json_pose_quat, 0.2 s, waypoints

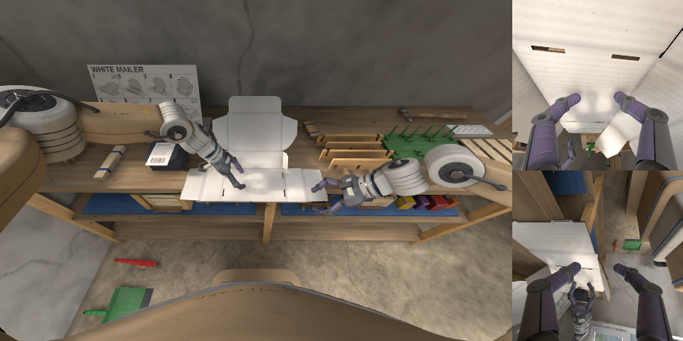R 361 -194 39, 18 61 -78, -98 15 -11, 50, tips 0 -34 146, 0 33 147. L 462 52 19, 7 -48 -88, 99 15 0, 50, tips 0 33 146, 0 -34 146. Base. Head 0 52. Camera 96 -2 533, 61 0 -79, 0 -100 0
{"right": {"position": [0.361, -0.194, 0.039], "rotation": [0.284, -0.628, 0.702, 0.177], "gripper": 0.050, "thumb": [0.000, -0.034, 0.146], "index": [0.000, 0.033, 0.147]}, "left": {"position": [0.462, 0.052, 0.019], "rotation": [0.187, 0.633, 0.734, -0.164], "gripper": 0.050, "thumb": [0.000, 0.033, 0.146], "index": [0.000, -0.034, 0.146]}, "base": [0.000, 0.000, 0.000], "head": [-0.001, 0.909]}

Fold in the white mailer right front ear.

{"right": {"position": [0.370, -0.170, 0.043], "rotation": [0.281, -0.630, 0.702, 0.178], "thumb": [0.000, -0.033, 0.146]}, "left": {"position": [0.461, 0.054, 0.008], "rotation": [0.191, 0.633, 0.734, -0.155], "gripper": 0.036, "thumb": [0.000, 0.029, 0.146], "index": [0.000, -0.024, 0.147]}, "base": [-0.001, 0.000, 0.000], "head": [-0.015, 0.905]}
